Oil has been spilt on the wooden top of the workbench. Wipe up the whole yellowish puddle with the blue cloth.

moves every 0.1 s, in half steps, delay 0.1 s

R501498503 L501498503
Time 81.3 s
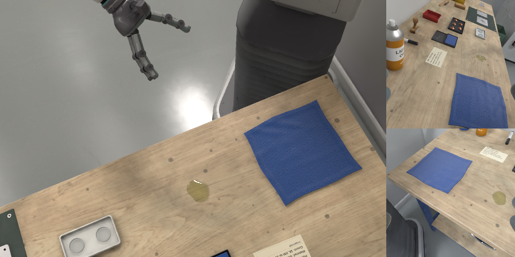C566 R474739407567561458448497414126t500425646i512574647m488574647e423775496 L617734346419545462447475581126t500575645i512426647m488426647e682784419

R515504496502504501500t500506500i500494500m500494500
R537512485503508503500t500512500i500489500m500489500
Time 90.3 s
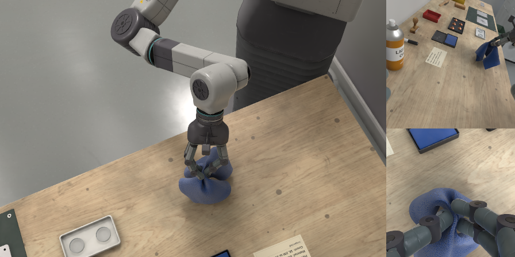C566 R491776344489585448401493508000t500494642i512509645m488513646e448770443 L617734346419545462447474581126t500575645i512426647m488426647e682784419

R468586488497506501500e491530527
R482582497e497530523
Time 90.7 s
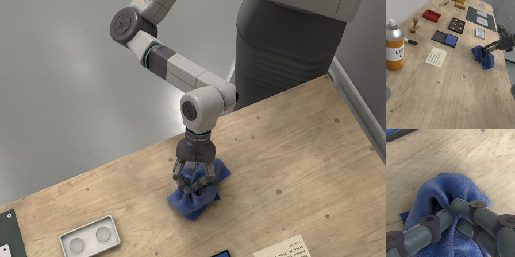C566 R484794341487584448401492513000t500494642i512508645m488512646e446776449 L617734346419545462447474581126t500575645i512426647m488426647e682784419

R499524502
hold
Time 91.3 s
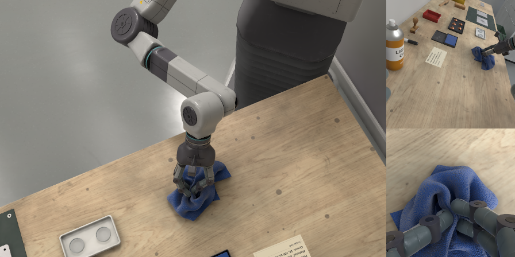C566 R484798341486584447401492513000t500494642i512508645m488512646e446778451 L617734346419545462447474581126t500575645i512426647m488426647e682784419

R495502511
R494504519
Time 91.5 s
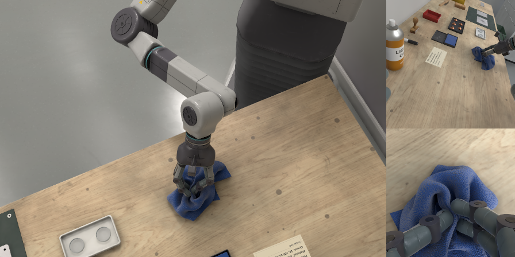C566 R484798341486584447401492513000t500494642i512508645m488512646e446779451 L617734346419545462447474581126t500575645i512426647m488426647e682784419

R504504526
R520502528
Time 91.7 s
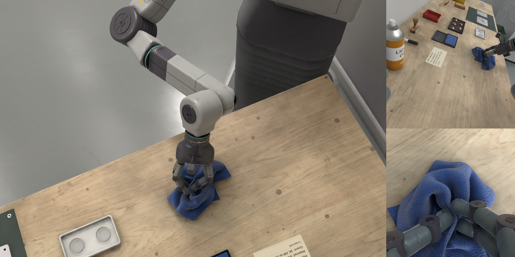C566 R484799344486584447401492513000t500494642i512508645m488512646e445780453 L617734346419545462447474581126t500575645i512426647m488426647e682784419

R538502514
R546504494
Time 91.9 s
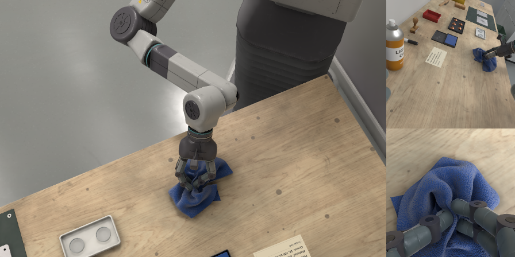C566 R486799346486584447401492513000t500494642i512508645m488512646e445780454 L617734346419545462447474581126t500575645i512426647m488426647e682784419

R537504470
R519504456
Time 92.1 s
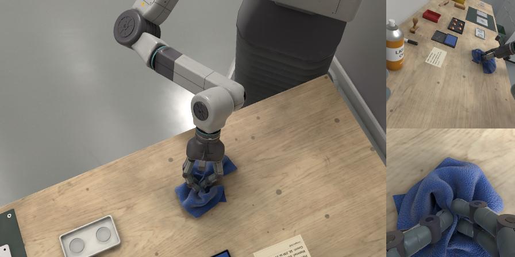C566 R491799344486584447401492513000t500494642i512508645m488512646e448781451 L617734346419545462447474581126t500575645i512426647m488426647e682784419

R497504451
R475506457
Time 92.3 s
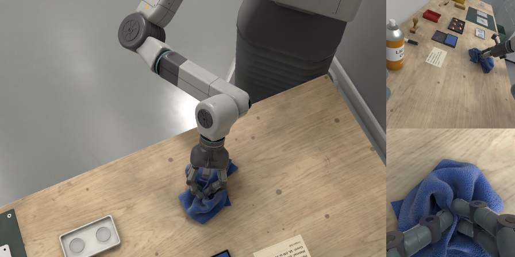C566 R492800339486584448401492513000t500494642i512508645m488512646e451780448 L617734346419545462447474581126t500575645i512426647m488426647e682784419

R458506471
R448506489
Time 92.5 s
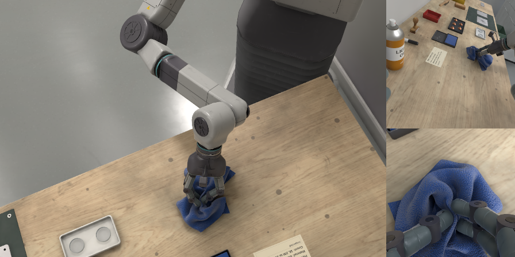C566 R490800334486584448401492513000t500494642i512508645m488512646e452779445 L617734346419545462447474581126t500575645i512426647m488426647e682784419

R444506509
R446506525
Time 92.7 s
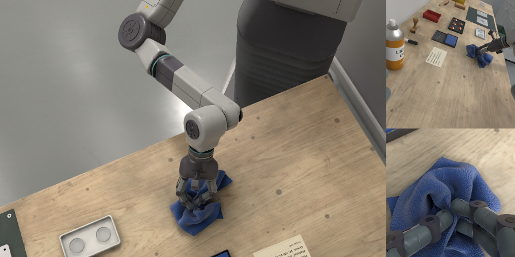C566 R485800334487584447401492513000t500494642i512508645m488512646e451779446 L617734346419545462447474581126t500575645i512426647m488426647e682784419

R458508541
R475508554
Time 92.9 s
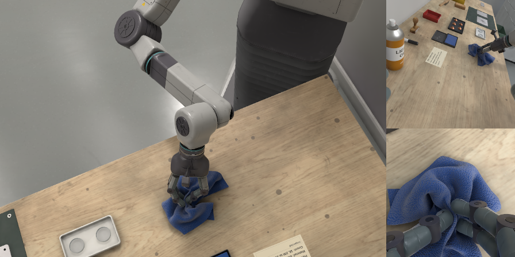C566 R480800336487584447401492513000t500494642i512508645m488512646e448779449 L617734346419545462447474581126t500575645i512426647m488426647e682784419

R493508558
R510508557
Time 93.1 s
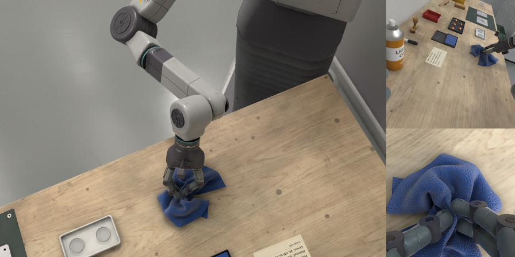C566 R478800342487583447401492513000t500494642i512508645m488512646e445780454 L617734346419545462447474581126t500575645i512426647m488426647e682784419

R529508549
R543508538
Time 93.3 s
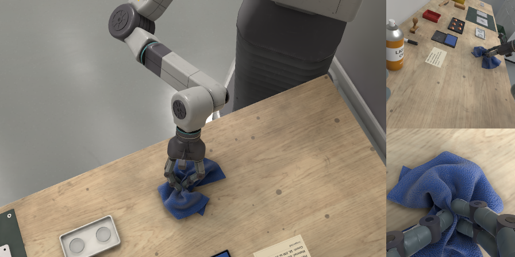C566 R479800347486583447401492513000t500494642i512508645m488512646e443782457 L617734346419545462447474581126t500575645i512426647m488426647e682784419

R554508521
R558508503
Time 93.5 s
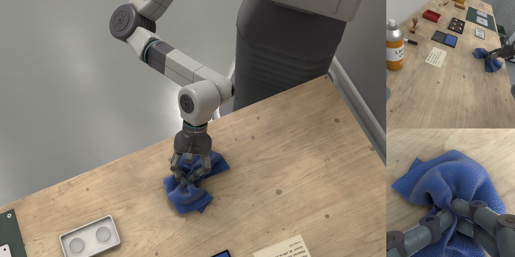C566 R483800350486583447401492513000t500494642i512509645m488512646e444783458 L617734346419545462447474581126t500575645i512426647m488426647e682784419

R555508484
R546508470
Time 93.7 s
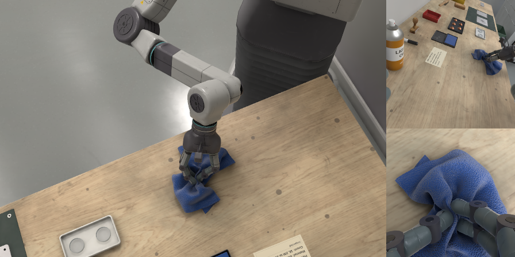C566 R489800349486584447401492513000t500494642i512509645m488512646e446784456 L617734346419545462447474581126t500575645i512426647m488426647e682784419

R532508457
R515506450
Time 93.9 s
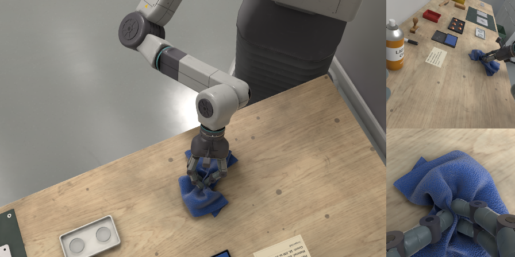C566 R493800346486584447401492513000t500494642i512509645m488512646e450784452 L617734346419545462447474581126t500575645i512426647m488426647e682784419

R494506447
R475508452
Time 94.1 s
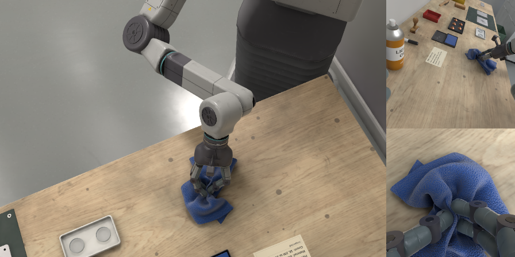C566 R495800340486584448401492513000t500494642i512508645m488512646e453783448 L617734346419545462447474581126t500575645i512426647m488426647e682784419

R459508463
R449506478
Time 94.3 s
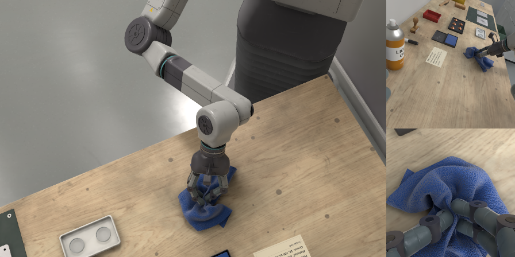C566 R492800335486584447401492513000t500494642i512508645m488512646e455782446 L617734346419545462447474581126t500575645i512426647m488426647e682784419

R443508495
R442508512
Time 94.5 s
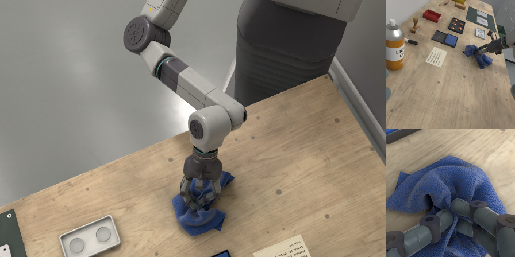C566 R487800333487584447401492513000t500494642i512508645m488512646e454781445 L617734346419545462447474581126t500575645i512426647m488426647e682784419

R450508531 L498496504
R461508546
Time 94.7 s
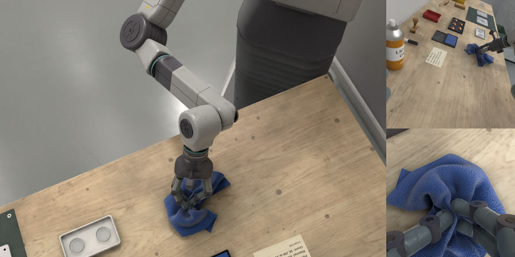C566 R482800335487584447401492513000t500494642i512508645m488512646e452781448 L617734346419545462447474581126t500575645i512426647m488426647e682784419

R481508555
R502508557
